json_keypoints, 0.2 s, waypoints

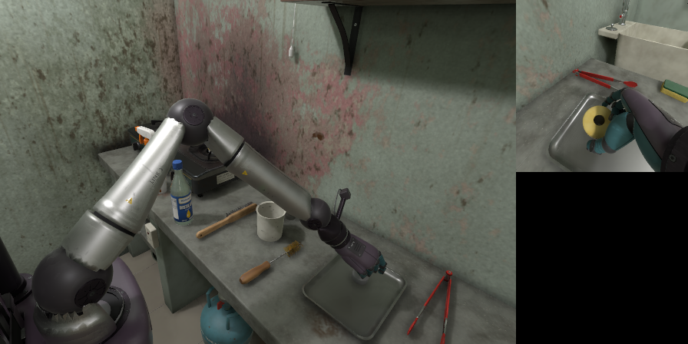R 678 -196 70, 48 12 -87, 24 -97 0, 50, tips 15 2 125, 15 91 125, 6 44 73, -10 41 64, -21 40 58. Base. Camera 94 -452 636, 55 69 -47, 79 -61 3
{"arm": {"points": [620.3, -209.6, 174.1, 669.9, -161.6, 69.8, 686.7, -229.7, 70.1], "thumb": [15.2, 2.4, 124.5], "index": [15.2, 91.3, 125.3], "middle": [6.2, 43.8, 73.2], "ring": [-10.1, 41.2, 64.1], "little": [-21.4, 39.6, 58.3]}, "base": [0.0, 0.0, 0.000]}

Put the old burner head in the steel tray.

{"arm": {"points": [620.3, -209.7, 175.9, 671.2, -167.2, 71.7, 685.4, -224.6, 71.9], "thumb": [15.3, 9.5, 124.5], "index": [15.3, 82.0, 125.3], "middle": [6.2, 43.9, 73.7], "ring": [-10.1, 39.9, 65.9], "little": [-21.0, 39.6, 59.0]}, "base": [0.0, -0.3, 0.000]}
